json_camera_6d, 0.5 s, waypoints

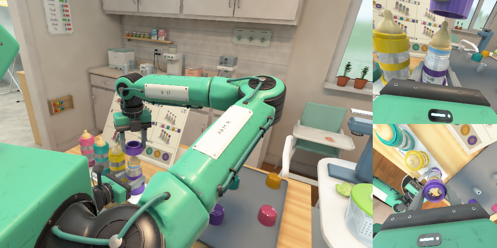R -178 75 745, -7 90 42, 90 -13 41, 56. L -185 188 802, 55 -23 81, 83 29 -48, 55. Base. Camera 585, 6 -91 -42
{"right": {"position": [-0.178, 0.075, 0.745], "rotation": [-0.427, -0.409, 0.806, 0.902, -0.128, 0.413], "gripper": 0.056}, "left": {"position": [-0.185, 0.188, 0.802], "rotation": [0.123, -0.929, -0.348, 0.829, 0.289, -0.479], "gripper": 0.055}, "base": [0.000, 0.000, 0.000]}

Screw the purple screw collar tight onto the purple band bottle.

{"right": {"position": [-0.179, 0.083, 0.749], "rotation": [-0.425, -0.409, 0.807, 0.903, -0.127, 0.411], "gripper": 0.047}, "left": {"position": [-0.185, 0.188, 0.802], "rotation": [0.124, -0.927, -0.353, 0.828, 0.293, -0.478], "gripper": 0.045}, "base": [0.000, 0.000, 0.001]}
